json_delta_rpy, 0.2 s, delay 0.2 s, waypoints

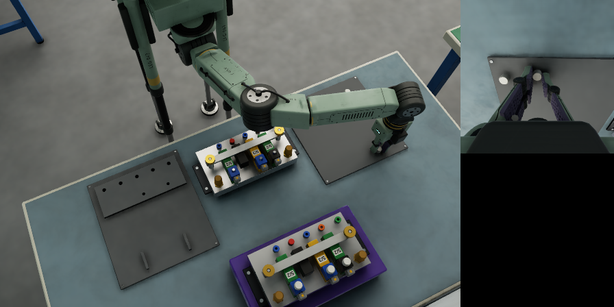R 725 372 20, 0 0 -100, 1 -100 0, 17. Base. Camera 1079 -246 1149, -41 17 -90, 41 91 -2

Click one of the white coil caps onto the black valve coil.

{"arm": {"position": {"x": 0.0, "y": 0.0, "z": 15.0}, "rotation": {"roll": 0.1, "pitch": 0.0, "yaw": 0.0}, "grip": 0.00}, "base": {"forward": -0.1, "left": 0.0, "turn_left": 0.0}}
